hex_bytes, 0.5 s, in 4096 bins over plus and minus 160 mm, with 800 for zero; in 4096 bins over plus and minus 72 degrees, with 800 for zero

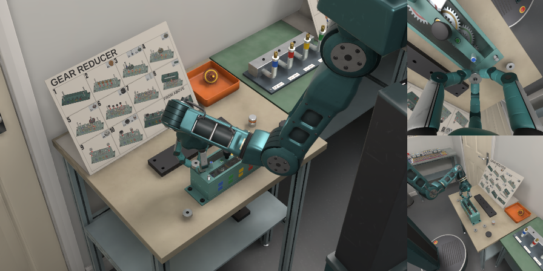R -34 1147 1044, -1 100 0, -58 0 -82, 19, tips 0 -17 151, 15 9 151, -16 9 152. Base. Camera 1243, -1 71 71, 100 1 0

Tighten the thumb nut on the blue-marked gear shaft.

7FD7FB7FD8028098CED5F8007198649368AC8B26C48B58BA800800800
